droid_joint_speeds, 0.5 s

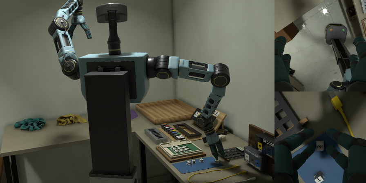R joints 44 82 -107 104 36 -51 -121, 238 -504 54, -2 -38 -93, -100 4 0, 20, tips 19 -18 131, 19 18 131, -19 19 131, -19 -18 131. L joints 153 30 -142 50 136 -115 96, 470 346 710, 0 0 -100, 0 -100 0, 112, tips 19 66 131, 19 -66 131, -19 -66 131, -19 66 131. Torso joints 885. Base. Camera -1552 -482 836, 95 22 -22, 22 -97 -6

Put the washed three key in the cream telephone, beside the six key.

[-0.06, -0.13, -0.01, -0.15, -0.03, 0.06, 0.06, 0.90, 0.000, 0.008, 0.000, 0.000, -0.010, -0.001, 0.000, -0.011, 0.000, 0.000, 0.011, -0.001, 0.00, 0.00, 0.00, 0.01, 0.00, 0.00, 0.00, 0.00, 0.000, 0.000, 0.000, 0.000, 0.000, 0.000, 0.000, 0.000, 0.000, 0.000, 0.000, 0.000, 0.000, 0.000, 0.000, 0.000]
